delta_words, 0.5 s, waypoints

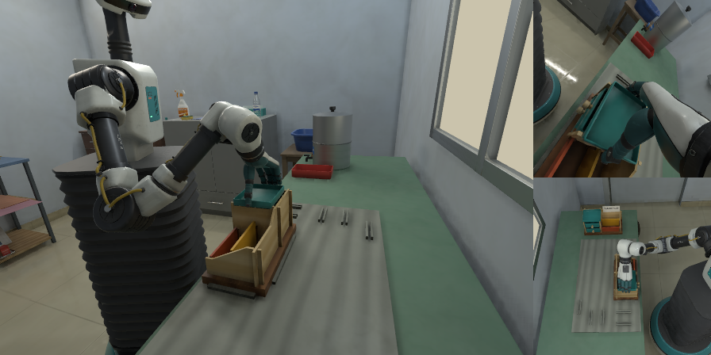R -35 268 648, 2 100 -4, 33 3 94, 96, tips 16 -22 118, 21 114 119, 4 113 122, -12 113 119, -29 104 102. Base. Camera 411, -2 32 95, 100 5 0

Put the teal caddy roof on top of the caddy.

R down 1 near 1 tipaway 1t500499500i500500501m500499500r500499500l500501499 B500500500
